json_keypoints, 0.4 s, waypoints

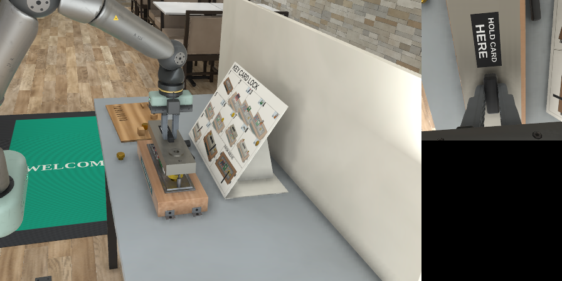R 530 27 142, 0 1 -100, 100 0 0, 15. Base. Camera 284 -1063 656, 29 86 -43, 95 -29 6
{"arm": {"points": [530.0, 25.8, 262.2, 512.1, 26.6, 142.2, 547.5, 26.5, 142.2]}, "base": [0.0, 0.0, 0.000]}

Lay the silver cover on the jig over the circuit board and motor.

{"arm": {"points": [530.2, 25.2, 229.3, 520.1, 26.5, 109.3, 540.1, 26.4, 109.3]}}
